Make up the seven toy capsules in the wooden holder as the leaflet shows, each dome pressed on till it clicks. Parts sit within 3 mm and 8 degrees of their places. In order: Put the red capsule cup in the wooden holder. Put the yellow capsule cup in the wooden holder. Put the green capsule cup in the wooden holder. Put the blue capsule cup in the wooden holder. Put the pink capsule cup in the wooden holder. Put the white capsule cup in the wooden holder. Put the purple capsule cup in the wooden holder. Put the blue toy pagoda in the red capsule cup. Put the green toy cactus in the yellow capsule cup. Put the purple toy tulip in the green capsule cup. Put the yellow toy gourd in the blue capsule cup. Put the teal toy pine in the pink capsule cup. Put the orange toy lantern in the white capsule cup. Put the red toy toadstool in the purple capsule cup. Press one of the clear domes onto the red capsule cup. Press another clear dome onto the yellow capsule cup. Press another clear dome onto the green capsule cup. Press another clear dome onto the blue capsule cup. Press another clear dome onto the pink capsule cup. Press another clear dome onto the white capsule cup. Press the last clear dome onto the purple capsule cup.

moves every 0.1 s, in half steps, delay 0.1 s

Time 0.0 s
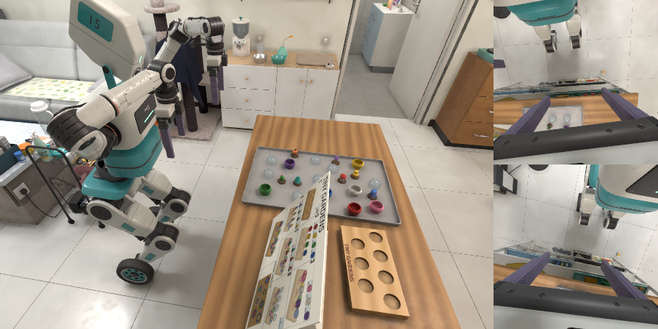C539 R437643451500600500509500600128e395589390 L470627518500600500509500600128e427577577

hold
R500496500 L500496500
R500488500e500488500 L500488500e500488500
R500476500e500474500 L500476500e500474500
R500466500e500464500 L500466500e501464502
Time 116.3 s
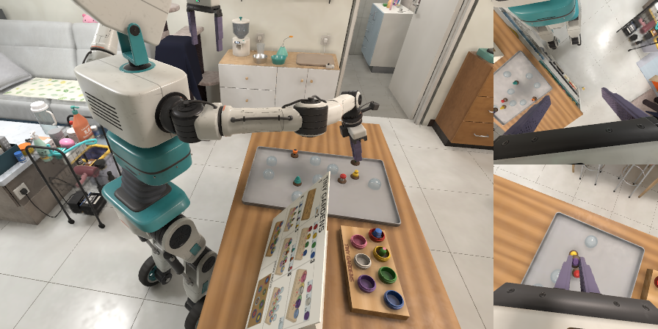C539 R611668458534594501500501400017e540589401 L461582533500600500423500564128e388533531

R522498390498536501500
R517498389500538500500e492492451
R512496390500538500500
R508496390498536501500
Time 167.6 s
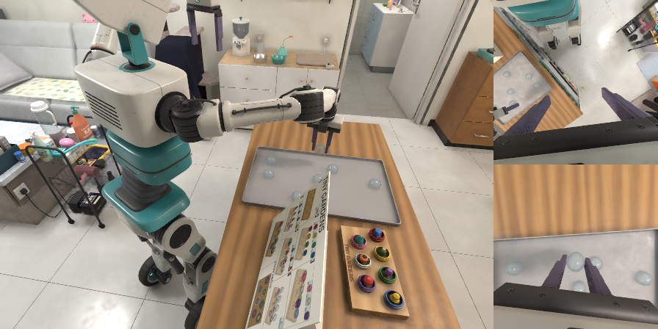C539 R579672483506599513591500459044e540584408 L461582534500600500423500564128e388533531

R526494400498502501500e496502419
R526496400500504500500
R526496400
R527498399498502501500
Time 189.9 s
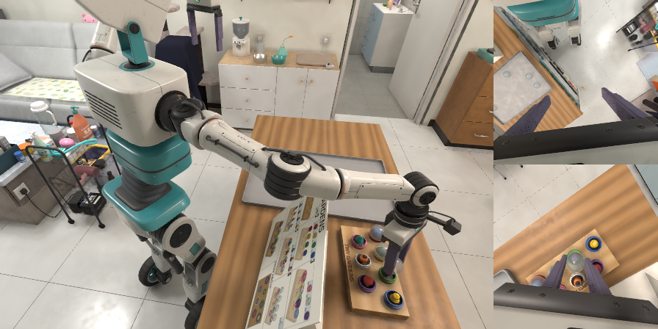C539 R600674350509599489421500439044e520595355 L461582533500600500423500564128e388532532

hold
R501514502
R501528502
R500532500
R502530499
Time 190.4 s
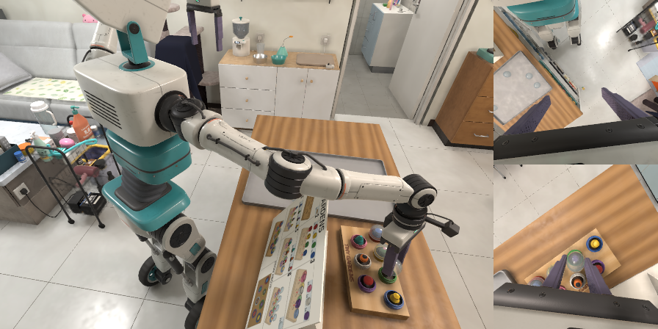C539 R600678350509599489421500439044e521595356 L461582533500600500423500564128e388532532

R500526500
R500520500
R500516500
R501512502
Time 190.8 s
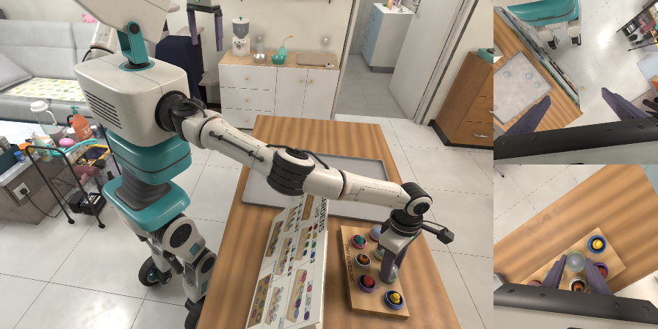C539 R600684350509599489421500439047e522595358 L461582533500600500423500564128e388532532

R500514500
R500516500
R499520498
R499524498
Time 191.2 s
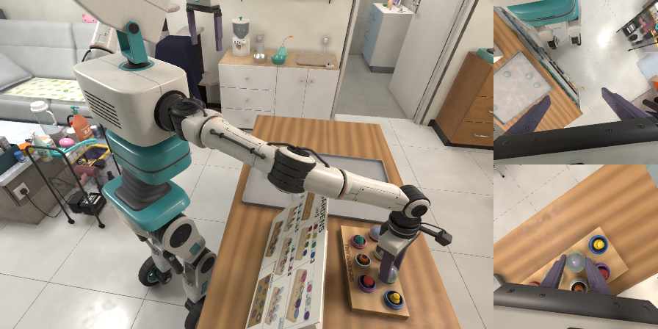C539 R600685350509599489421501439048e523594359 L460582534500600500423500564128e388532532

R499528498
R500532500
hold
hold
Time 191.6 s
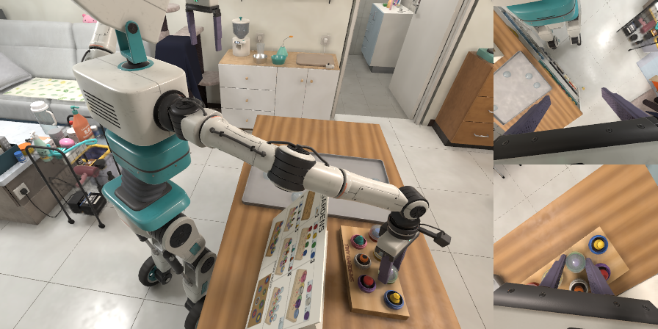C539 R600686350509599489420501440049e524595360 L460582534500600500423500564128e388532532

hold
R500512500
R500502500501498502511
R500500500
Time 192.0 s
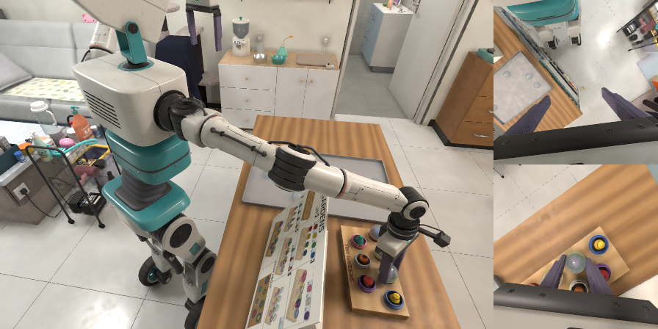C539 R600686350509599489420500439048e523595359 L460582534500600500423500564128e388532532

hold
hold
hold
hold
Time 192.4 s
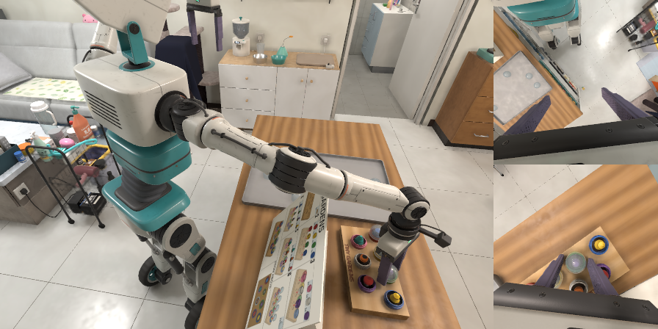C539 R600686350509599489421500439059e523595359 L461582533500600500423500564128e388532531

hold
hold
R500484500
R501464502
R500442507500498500500
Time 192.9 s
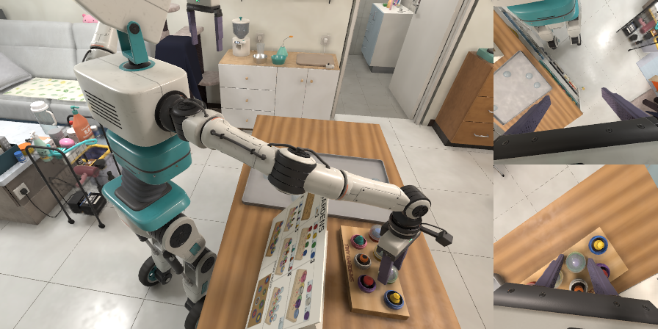C539 R600682350509599489421500439059e522595357 L461582533500600500423500564128e388532531

R505428518497494499500
R514442548496486498500
R525466579492478495500
R530488597490472492500
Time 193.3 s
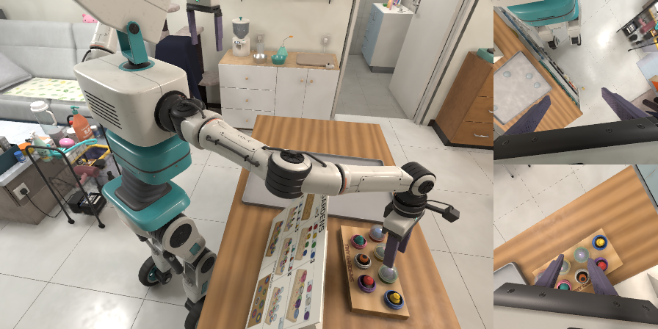C539 R603670360512598487427500431059e521594357 L461582533500600500423500564128e388532531

R530502602492470491500
R532506601492472491500
R532506601493472490500
R533506603493470490500
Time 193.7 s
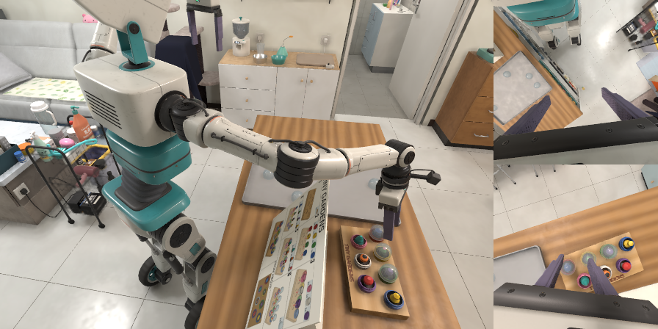C539 R610671383523596484444500417059e527593364 L461582533500600500423500564128e388532531

R531506604495470489500
R531506604495470489500
R531504604495470489500
R533504603497470488500
